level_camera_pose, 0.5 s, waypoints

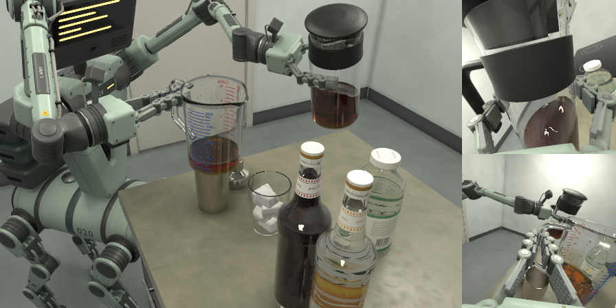R -102 340 727, 74 0 67, 67 0 -74, 8. L 228 324 823, 84 0 -55, -52 30 -80, 101. Camera 1529, 0 54 84, 100 1 0
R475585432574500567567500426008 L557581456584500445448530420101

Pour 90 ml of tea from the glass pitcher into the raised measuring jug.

R474591403584500555555499416000 L568590453587501451451507413091
